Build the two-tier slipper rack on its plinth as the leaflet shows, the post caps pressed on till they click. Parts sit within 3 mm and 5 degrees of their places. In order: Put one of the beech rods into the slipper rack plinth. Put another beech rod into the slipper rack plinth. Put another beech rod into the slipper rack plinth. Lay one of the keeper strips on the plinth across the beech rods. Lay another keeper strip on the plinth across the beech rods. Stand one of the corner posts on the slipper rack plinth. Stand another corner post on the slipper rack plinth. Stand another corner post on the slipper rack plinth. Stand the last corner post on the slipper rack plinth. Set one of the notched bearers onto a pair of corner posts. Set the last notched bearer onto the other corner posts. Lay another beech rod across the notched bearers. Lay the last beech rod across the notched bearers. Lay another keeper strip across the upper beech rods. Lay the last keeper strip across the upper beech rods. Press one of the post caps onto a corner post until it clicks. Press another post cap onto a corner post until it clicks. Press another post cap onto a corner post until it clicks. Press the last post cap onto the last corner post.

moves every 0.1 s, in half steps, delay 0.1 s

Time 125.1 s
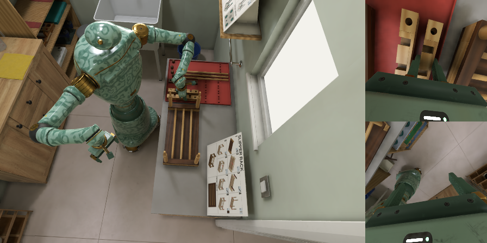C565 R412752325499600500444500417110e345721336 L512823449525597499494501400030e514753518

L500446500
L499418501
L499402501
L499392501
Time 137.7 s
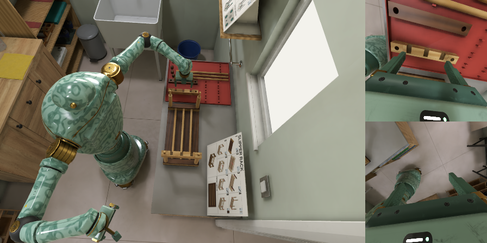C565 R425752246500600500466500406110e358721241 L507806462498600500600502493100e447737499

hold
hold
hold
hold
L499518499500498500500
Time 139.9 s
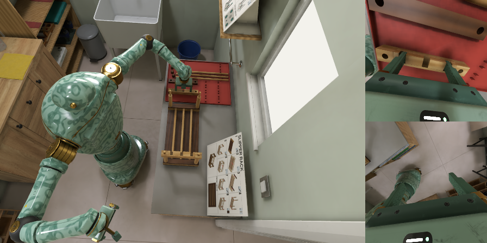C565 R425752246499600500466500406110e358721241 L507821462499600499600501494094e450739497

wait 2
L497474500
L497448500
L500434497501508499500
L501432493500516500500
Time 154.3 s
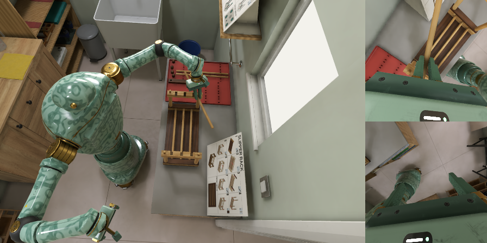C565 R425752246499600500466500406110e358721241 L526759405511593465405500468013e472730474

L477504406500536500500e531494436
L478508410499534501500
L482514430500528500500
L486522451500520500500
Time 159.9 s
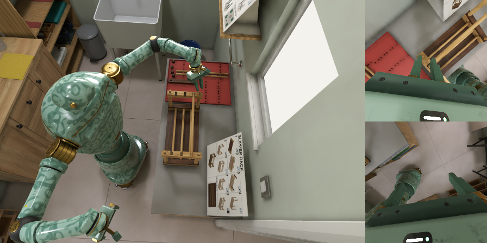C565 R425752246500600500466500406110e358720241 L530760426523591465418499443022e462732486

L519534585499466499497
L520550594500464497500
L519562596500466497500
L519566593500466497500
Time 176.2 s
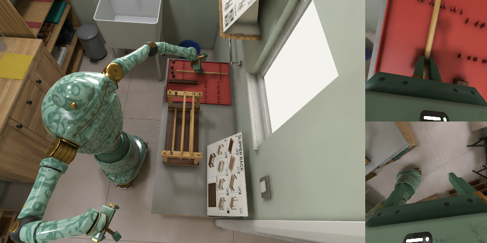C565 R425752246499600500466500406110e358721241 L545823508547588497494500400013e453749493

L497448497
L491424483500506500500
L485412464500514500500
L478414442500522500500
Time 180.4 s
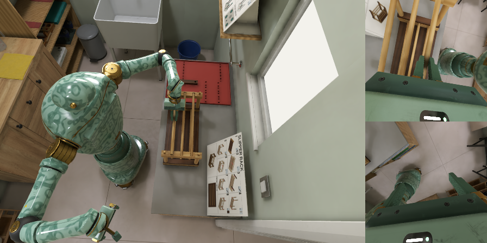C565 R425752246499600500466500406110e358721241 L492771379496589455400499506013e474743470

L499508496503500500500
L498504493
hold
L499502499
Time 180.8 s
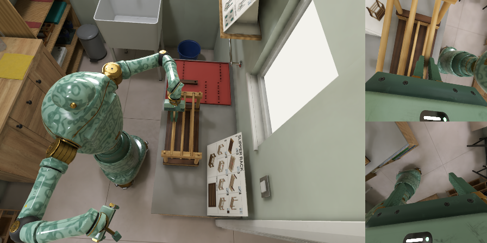C565 R425752246499600500466500406110e358721241 L491773378496590456400498506013e475744469

L500504500
L500508500497500500500
L500510500
L499512501496500499500
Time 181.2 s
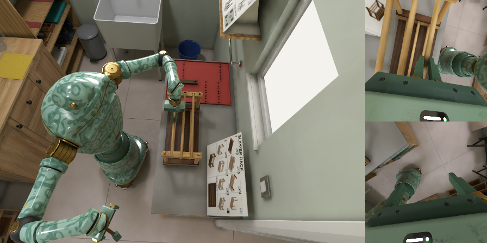C565 R425752246499600500466500406110e358721241 L492774378496590456400499506013e475745469

L500508503
L500506503
L499502501
hold
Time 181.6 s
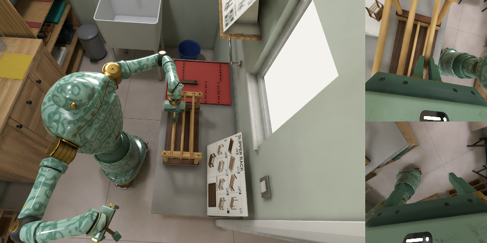C565 R425752246500600500466500406110e358721241 L492776378496588454400499506013e474746470

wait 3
L499502501500500500510
L499502501500500500509
hold
hold
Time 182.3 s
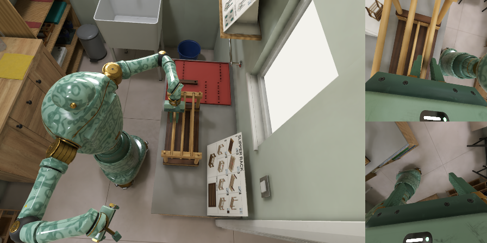C565 R425752246499600500466500406110e358721241 L491776378496588453400499506022e473746471

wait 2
L500478500
L500456500
L499450501
L499458504501498501500
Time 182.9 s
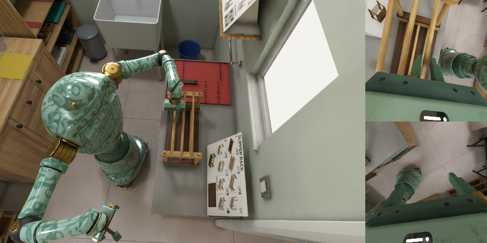C565 R425752246499600500466500406110e358721241 L492772378497588454400499506022e474744470

L505466521503490503500
L511474544504482501504
L515486568507472501500
L520498583511466503507
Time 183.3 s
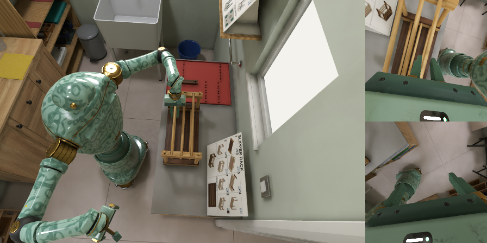C565 R425752246499600500466500406110e358721241 L493764383499589455400498499022e473739472

L521504587511464503500
L523502589513462501500
L522502590513462501500
L522504590513462504505
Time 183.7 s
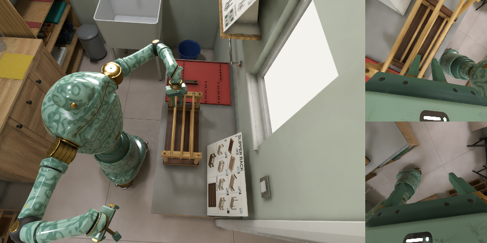C565 R425752246499600500466500406110e358721241 L497764401509593463404498473029e465736484

L522504590511462505500
L520504589511462505503
L520504589510464507500
L520506589510464507500
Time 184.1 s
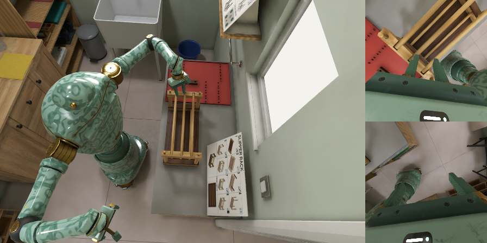C565 R425752246499600500466500406110e358721241 L502765420514596475415498447037e456734492

L520508589510462507500
L519512585510464507503
L514518572509470505500
L511524555506476506500
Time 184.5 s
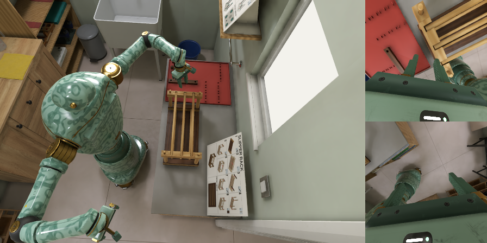C565 R425752246500600500466500406110e358721241 L506767439514598485433498426040e450734497

L509536551506478506500
L509546554506478506500
L513560565504474507500
L516572576503468508500
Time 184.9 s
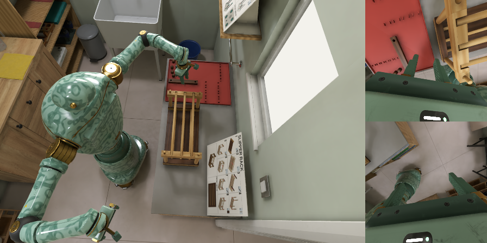C565 R425752246499600500466500406110e358721241 L508775451512599491447499415040e446735499

L516576582504464510500
L516576582504464510500
L516578585504464510500
L516578582504466510500
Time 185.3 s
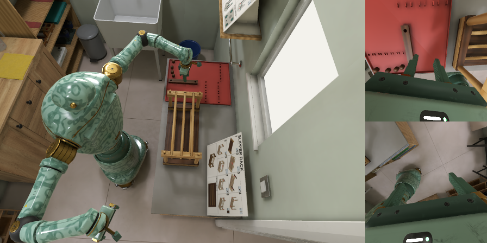C565 R425752246500600500466500406110e358721241 L511788465507600496467498406040e443736501

L513570568503470508500
L511562552503476506500
L505546530501486501500
L502528510
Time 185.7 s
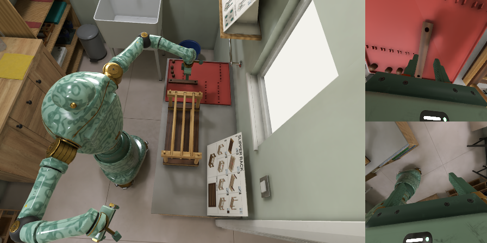C565 R425752246500600500466500406110e358721241 L514804482500600499491499400040e445739499

L501512501
hold
hold
hold
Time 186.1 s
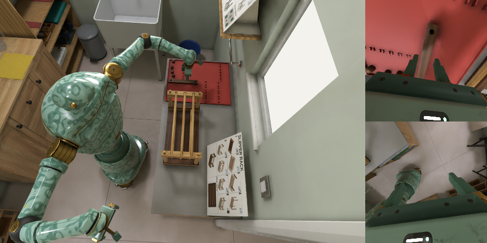C565 R425752246499600500466500406110e358721241 L514810484500600500494500400040e446739499

hold
L499518499
L499536499501500501500
L499544499
L500540500
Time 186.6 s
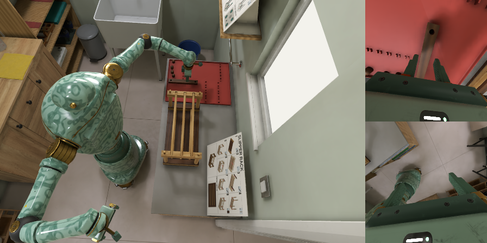C565 R425752246500600500466500406110e358721241 L514814484499600500494500400040e446740499

L500536500
L499528499
L500516500
hold
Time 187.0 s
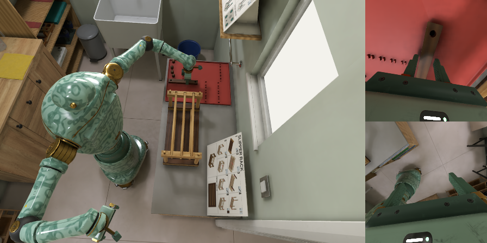C565 R425752246499600500466500406110e358721241 L514822484499600500494500400040e448743497

hold
L499498499500500500461
hold
hold
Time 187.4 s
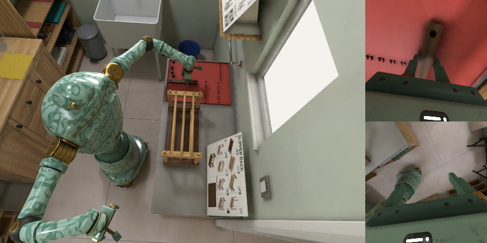C565 R425752246499600500466500406110e358721241 L514822484499600500494500400029e448743497

L499500501
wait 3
L500476500
L500448494
L500424480
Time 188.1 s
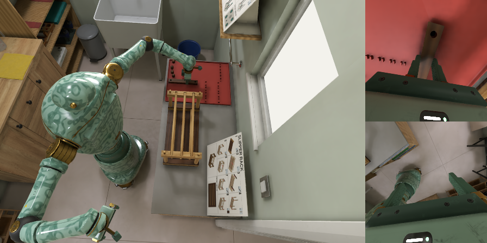C565 R425752246499600500466500406110e358721241 L514821484499600500494500400029e448742498

L499412460
L500410445
L502414435
L501418429499500501500e524484487
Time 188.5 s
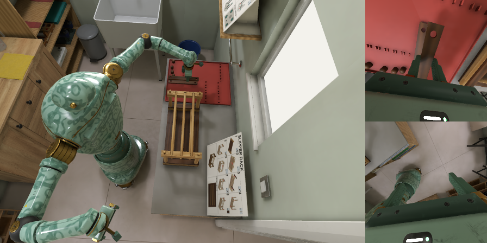C565 R425752246499600500466500406110e358721241 L514806478500600500494500400029e447739499

L501418426e529484481
L501420426
L500422425
L501422426
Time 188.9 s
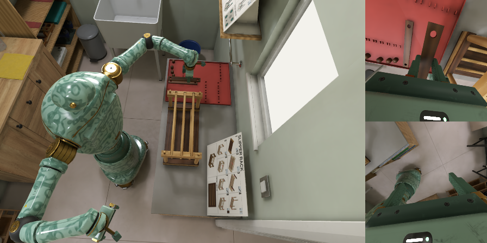C565 R425752246499600500466500406110e358720241 L515786461499600500494500400029e452736495

L500422425
L500424428
L500430434
L500446448
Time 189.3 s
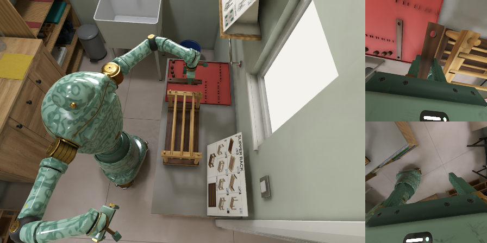C565 R425752246499600500466500406110e358720241 L515770446499600500494500400029e460732488

L499464463
L499474469
L501480467
L501500473
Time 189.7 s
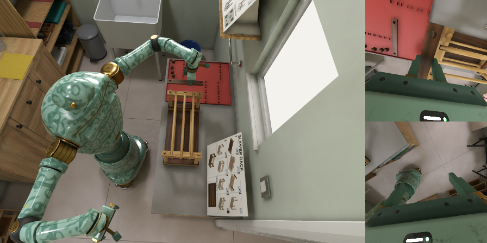C565 R425752246499600500466500406110e358720241 L516761436499600500494500400029e465728482

L500522483
L500528494
L499522501
L499512501
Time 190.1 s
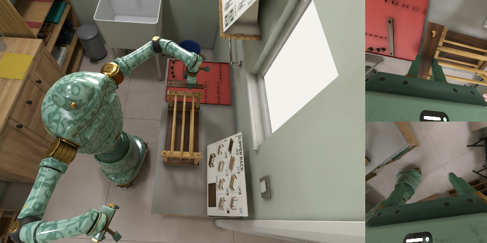C565 R425752246499600500466500406110e358721241 L516763432499600500494500400029e467728480

hold
hold
hold
hold
L497498483
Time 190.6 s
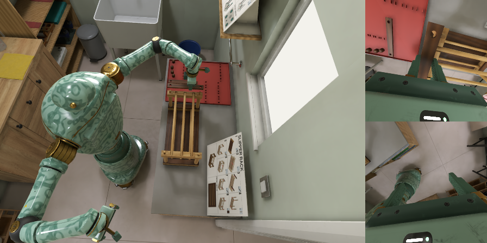C565 R425752246499600500466500406110e358721241 L516765432499600500494500400029e467729481

L495500468
L495504468
L497506477
L498508490
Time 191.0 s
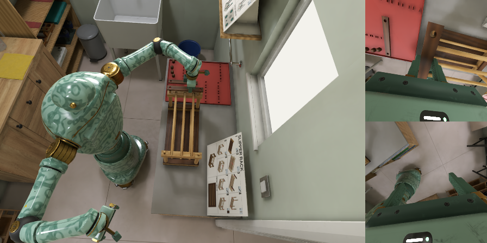C565 R425752246499600500466500406110e358721241 L515766427499600501494500400029e469729478

L500510497
L500512500
L497512500500498500500
hold
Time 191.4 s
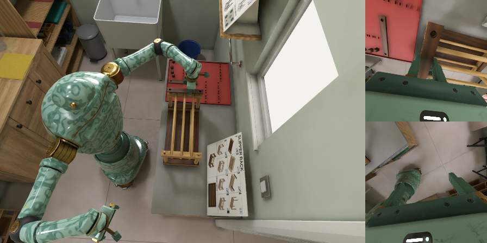C565 R425752246499600500466500406110e358721241 L515768426499600500494500400029e469730478

hold
hold
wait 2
L500512500
L500524500
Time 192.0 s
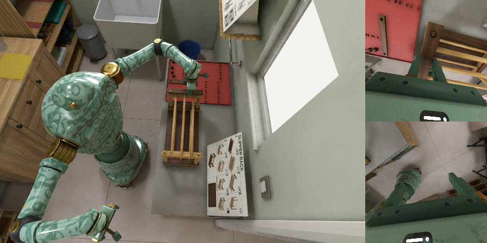C565 R425752246499600500466500406110e358721241 L515769426499600500495500400029e469730478

L500524500
L500514500500500500511
L499506501
hold
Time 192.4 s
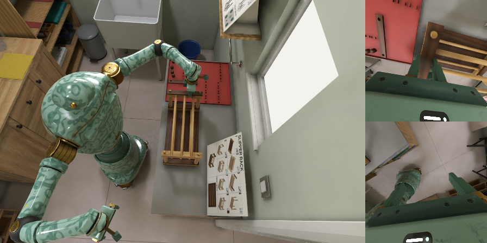C565 R425752246499600500466500406110e358721241 L515773426499600500495500400034e469732478

hold
hold
hold
L499480499
L499460499
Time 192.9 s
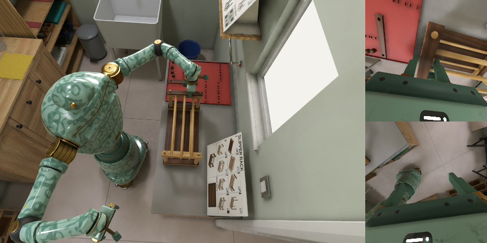C565 R425752246499600500466500406110e358721241 L515773426498600501495500400040e469733479

L499456501
L497462506
L499470518500500497500
L501476534500500494500
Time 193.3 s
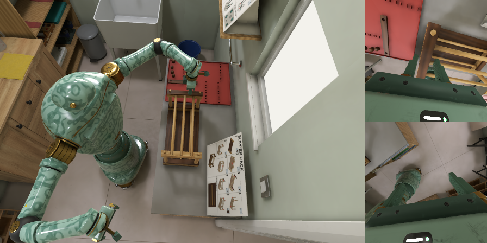C565 R425752246499600500466500406110e358720241 L515765426499600500495500400040e469729478

L498488542500500494500
L498502548498500493500
L498520565498502490500
L500538583500500489500
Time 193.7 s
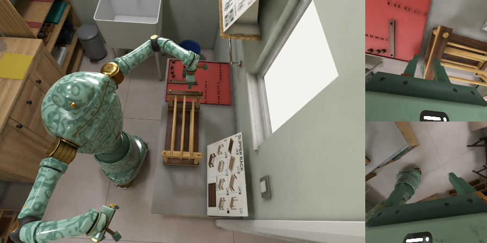C565 R425752246499600500466500406110e358721241 L515763436504600499495500400040e465729484

L499556588500500489500
L499568582500500489500
L499572576500500489500
L499574574500500489500
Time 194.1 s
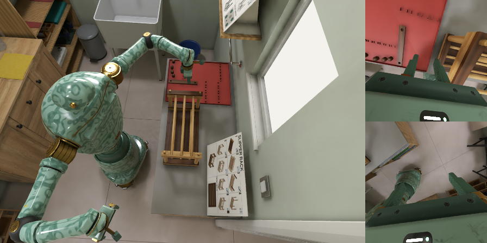C565 R425752246500600500466500406110e358721241 L515776454512599499495500400040e452734495

L499576574500502489500
L499576574500502489500
L499576574498500490500
L499574571498500493500
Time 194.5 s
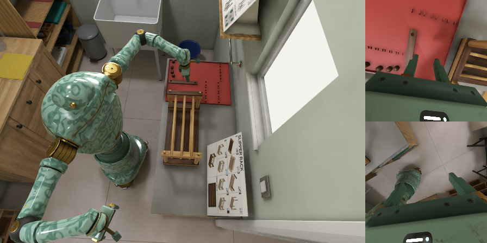C565 R425752246500600500466500406110e358721241 L515793470520598499494500400040e440735502

L498564559500500494500
L498554548
L498544534
L498536523
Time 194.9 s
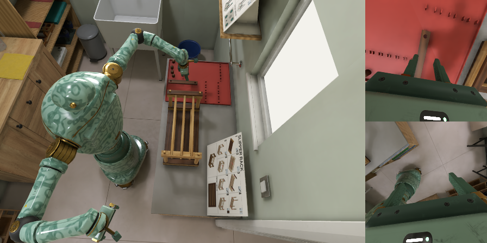C565 R425752246500600500466500406110e358721241 L514806482523597498494500400040e435735504

L499528510
L499522504
hold
L500502500
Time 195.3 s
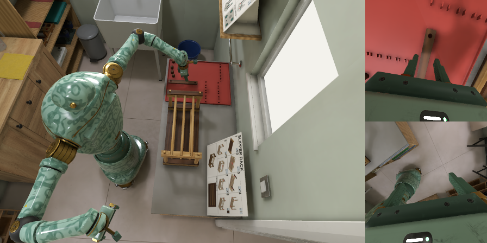C565 R425752246499600500466500406110e358721241 L514812484523597498494500400040e435735504

hold
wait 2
L499518499
L499536499
L501544499
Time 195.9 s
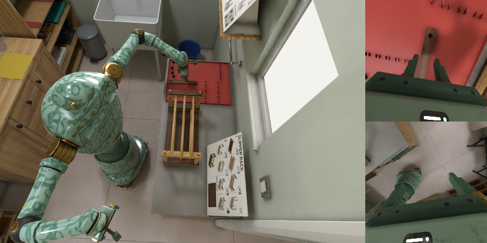C565 R425752246500600500466500406110e358720241 L514814484523597498494500400040e436736504

L500542500
L500536500
L500528500
L499516501
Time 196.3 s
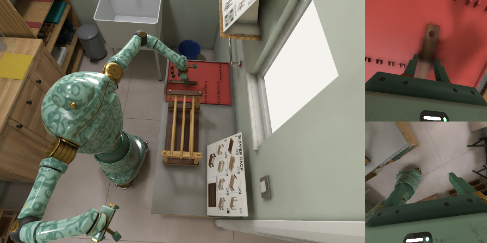C565 R425752246499600500466500406110e358721241 L514823484523597498494500400040e439738503

hold
hold
L500498500500500500460
hold
hold
